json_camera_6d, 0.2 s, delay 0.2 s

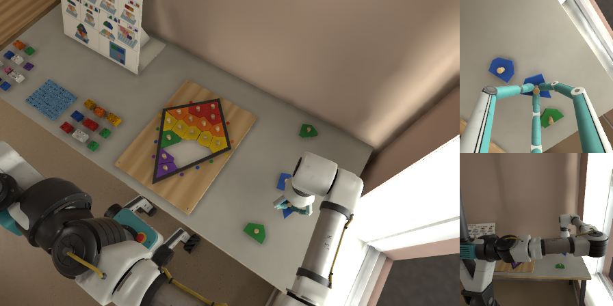R 183 160 881, 2 40 92, -25 89 -38, 9, tips 0 -12 198, 10 5 199, -9 5 199. Base. Camera 941, -1 -40 -92
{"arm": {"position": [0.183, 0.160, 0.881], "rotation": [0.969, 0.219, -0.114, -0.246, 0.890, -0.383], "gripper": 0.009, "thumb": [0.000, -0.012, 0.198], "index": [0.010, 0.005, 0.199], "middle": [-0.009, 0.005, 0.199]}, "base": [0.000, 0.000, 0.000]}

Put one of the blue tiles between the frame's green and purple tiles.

{"arm": {"position": [0.077, 0.101, 0.895], "rotation": [0.822, 0.517, -0.238, -0.569, 0.756, -0.323], "gripper": 0.000, "thumb": [0.000, -0.006, 0.196], "index": [0.001, 0.001, 0.196], "middle": [-0.001, 0.001, 0.196]}, "base": [0.000, 0.000, 0.000]}
